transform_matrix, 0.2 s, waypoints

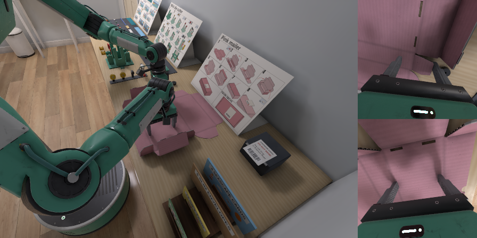R 526 -181 15, 0 0 -100, -99 -13 0, 100. L 575 22 31, 2 -15 -99, -12 98 -15, 77. Base. Camera 421 -621 569, 26 63 -74, 94 -32 5
right matrix: 0.128 -0.992 0.001 0.526 -0.992 -0.128 -0.003 -0.181 0.003 -0.001 -1.000 0.015; gripper: 0.100
left matrix: -0.992 -0.123 0.022 0.575 -0.125 0.981 -0.151 0.022 -0.003 -0.152 -0.988 0.031; gripper: 0.077
base: 0.000 0.000 0.000

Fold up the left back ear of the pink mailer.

right matrix: 0.132 -0.991 -0.005 0.525 -0.991 -0.132 -0.001 -0.181 0.000 0.005 -1.000 -0.001; gripper: 0.101
left matrix: -0.992 -0.121 0.024 0.578 -0.123 0.978 -0.169 0.003 -0.003 -0.171 -0.985 0.050; gripper: 0.076
